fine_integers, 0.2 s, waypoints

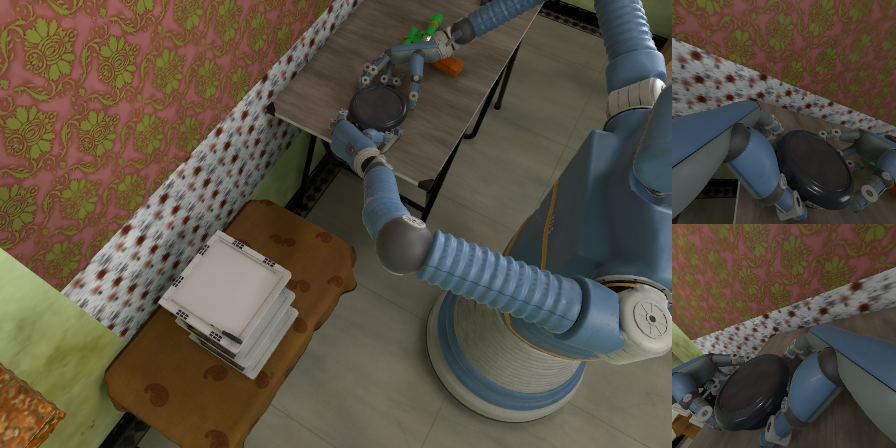R 675 -424 379, 13 82 -56, 99 -14 2, 150, tips 26 -13 197, 41 162 200, 11 163 200, -18 65 106. L 701 -271 376, -10 -82 -57, -99 13 -2, 129, tips 26 9 198, 42 -159 200, 11 -131 199, -19 -69 90. Camera 460 731 1587, 15 -46 -87, -94 -33 1
67468,-42396,37856,-17653,-15441,-9576,14996,2634,-1333,19715,4126,16223,20001,1116,16285,19957,-1833,6473,10564,70058,-27090,37555,15035,-17359,8101,12895,2609,943,19777,4155,-15944,20042,1075,-13141,19893,-1930,-6877,9034

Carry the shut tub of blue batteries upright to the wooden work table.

67094,-44642,38106,-17637,-15441,-9553,15360,2625,-1539,19651,4128,16497,19972,1078,16514,19901,-1837,6468,10614,70426,-24819,37967,15037,-17352,8109,15088,2610,1695,19681,4152,-16596,19929,1075,-15941,19993,-1930,-6677,9834
